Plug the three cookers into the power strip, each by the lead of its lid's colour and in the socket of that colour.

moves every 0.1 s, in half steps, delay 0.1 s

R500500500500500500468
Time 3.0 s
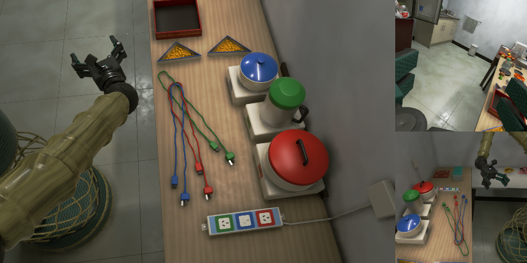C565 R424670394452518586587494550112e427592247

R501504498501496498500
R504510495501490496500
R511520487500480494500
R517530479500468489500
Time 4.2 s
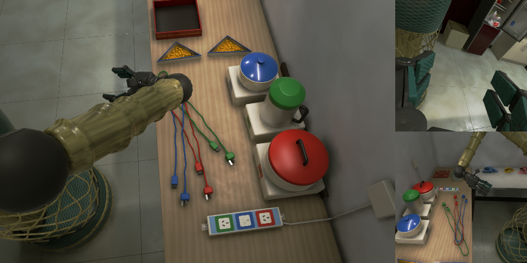C565 R436693376410537524518483597080e439597277

R532558455491440486500
R534558455490440488500
R534558455488440487500
R536558456488440487500
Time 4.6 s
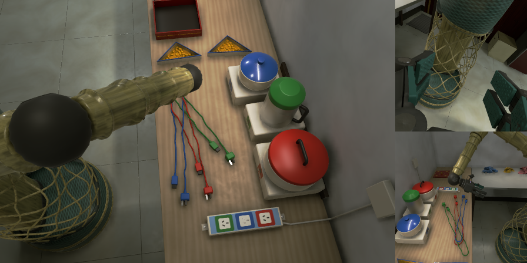C565 R444705366413545482474489596080e443603295

R536558456487438489500
R538556457487440491500e504526568
R542558458488440491500e503528563
R544558459488440491500e500526562
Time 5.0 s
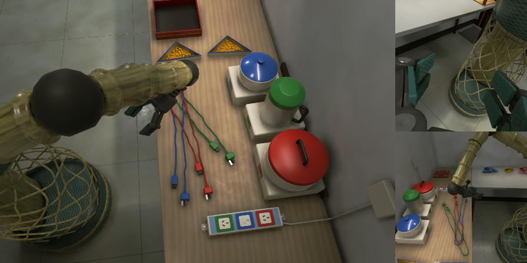C565 R452718356433548443435500576080e444608311

R545558462488440493500e487514583
R546556464488440493500e477504592
R549556467489438496500
R551558468488438498500
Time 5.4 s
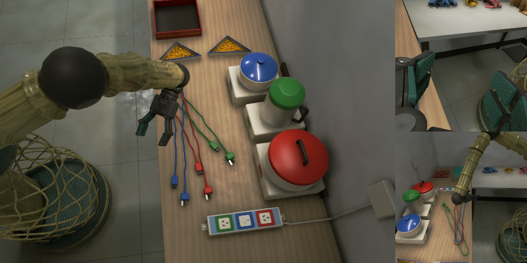C565 R463730348466544417409509542080e442612327

R553558467490440498500
R554556471490442498500e495524541
R549550478492446499500e498526533
R542544486493454502500
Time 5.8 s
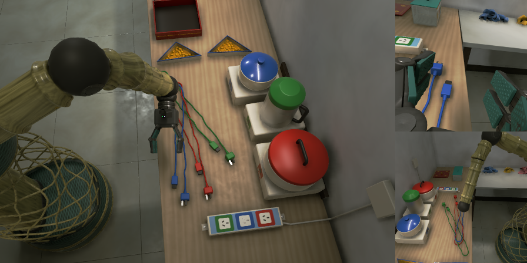C565 R474742341504536407401511500080e441618338

R533532487496466500500
R520522493497478501500
R510512495499488502500
R503504499502494501500
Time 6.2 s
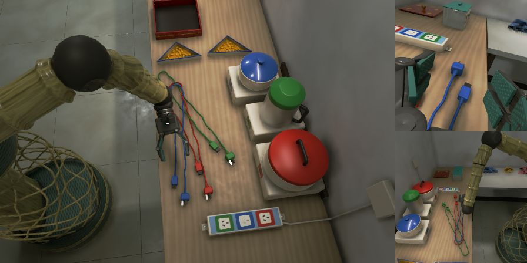C565 R481748339524533409403509478080e440621343

hold
hold
R497500501500500500463
R497506497
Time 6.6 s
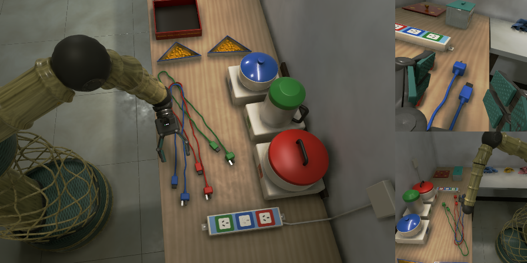C565 R481748339526534409403510476080e440621343

R497510492
R497518486
R495524481e509518493
R492532476e512524490
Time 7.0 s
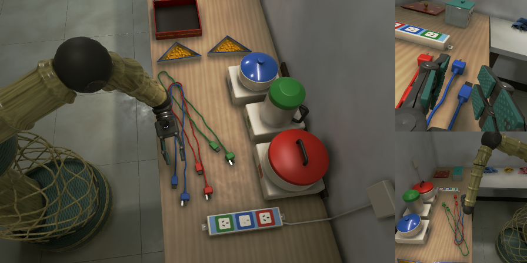C565 R480751337525534409403510476043e441622343

R494536472e514528492
R494538472e512528496
R492536476e510526497
R493532480e508522497
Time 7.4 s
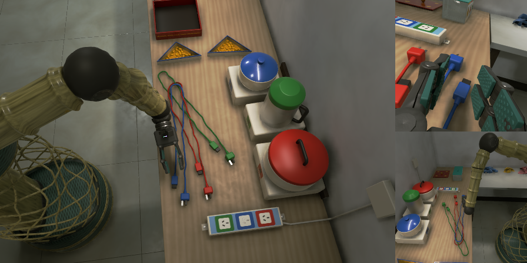C565 R479759331525534409403510476043e443628341

R496530483e508522497
R499524487e507520498
R499518491e504516500
R500512496e503510499
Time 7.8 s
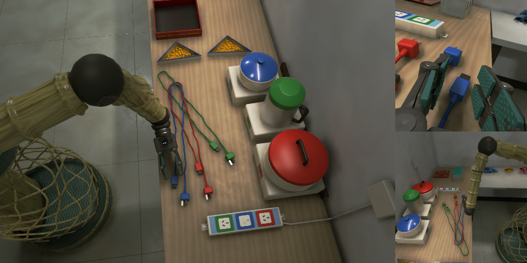C565 R478765328525534409403510476043e445632341

R499508497e503508499
hold
hold
R500500500500500500460
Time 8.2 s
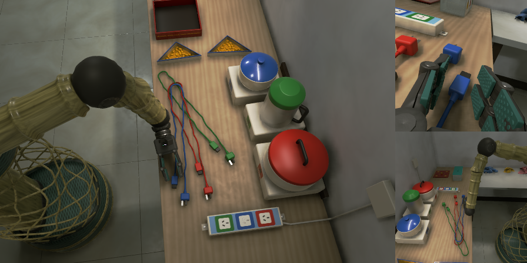C565 R478767327525534409403510476043e446634341

R500500500500500500460
R500498500500500500460
R500498500500500500473
hold
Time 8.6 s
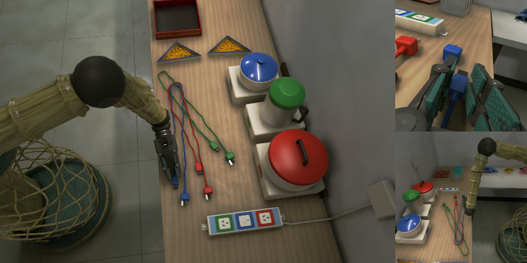C565 R478767327525534409403510476024e445634341

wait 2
R498492499
R498482499
R499466502
R499456502e493464491
